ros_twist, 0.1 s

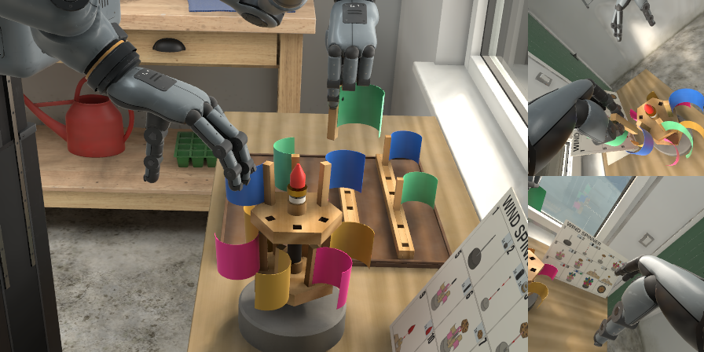R 466 -294 379, 22 1 -98, 97 6 22, 96, tips 17 -13 122, 29 106 123, 6 107 125, -18 107 121. L 548 9 371, 0 -4 -100, -33 94 -4, 0, tips 15 -35 123, 24 -56 125, 6 -45 63, -14 -43 56. Base. Camera 828 -1047 812, -31 83 -47, 93 36 2

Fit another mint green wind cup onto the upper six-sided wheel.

right_twist: {linear: {x: 0.000, y: 0.000, z: 0.000}, angular: {x: 0.00, y: 0.00, z: 0.00}}
right_gripper: {position: 0.096}
right_thumb: {thumb_x: 0.000, thumb_y: 0.000, thumb_z: 0.000}
right_index: {index_x: 0.000, index_y: 0.000, index_z: 0.000}
right_middle: {middle_x: 0.000, middle_y: 0.000, middle_z: 0.000}
right_ring: {ring_x: 0.000, ring_y: 0.000, ring_z: 0.000}
left_twist: {linear: {x: 0.037, y: -0.189, z: -0.086}, angular: {x: -0.02, y: -0.06, z: -0.26}}
left_gripper: {position: 0.000}
left_thumb: {thumb_x: 0.000, thumb_y: 0.000, thumb_z: 0.000}
left_index: {index_x: 0.000, index_y: 0.000, index_z: 0.000}
left_middle: {middle_x: 0.000, middle_y: 0.000, middle_z: 0.000}
left_ring: {ring_x: 0.000, ring_y: 0.000, ring_z: 0.000}
cmd_vel: {linear: {x: 0.000, y: 0.000}, angular: {z: 0.00}}
